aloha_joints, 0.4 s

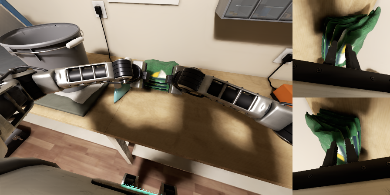R joints 63 26 -75 108 -156 75 165, 534 -21 93, 73 20 -65, -67 3 -74, 20. L joints 66 43 -77 114 -148 62 -20, 535 100 95, 72 -25 -65, 67 -2 75, 20. Torso joints 439. Base. Head 12 49. Camera 116 16 429, 64 14 -76, 21 -98 0
[1.149, 0.757, -1.352, 1.988, -2.583, 1.085, -0.355, 0.18, 1.102, 0.459, -1.312, 1.880, -2.715, 1.307, 2.885, 0.18, 0.439, 0.000, 0.000, 0.000, 0.209, 0.856]

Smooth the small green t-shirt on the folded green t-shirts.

[1.247, 0.776, -1.299, 2.017, -2.291, 1.189, -0.428, 0.22, 1.182, 0.410, -1.237, 1.895, -2.501, 1.506, 2.860, 0.21, 0.439, 0.000, 0.000, 0.000, 0.209, 0.857]
